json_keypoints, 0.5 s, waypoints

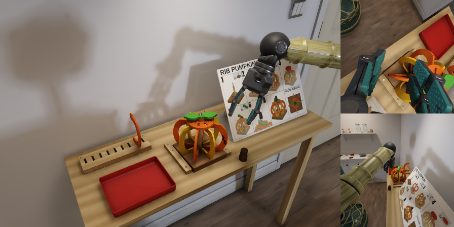R 661 -118 222, -3 51 -86, 81 51 27, 50. Camera 194 457 730, 69 -44 -58, -56 -83 -3
{"arm": {"points": [664.7, -178.5, 325.5, 632.1, -135.8, 212.5, 689.3, -99.7, 231.5]}}

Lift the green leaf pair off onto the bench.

{"arm": {"points": [691.0, -169.3, 351.9, 672.6, -91.8, 255.5, 741.4, -90.2, 269.3]}}
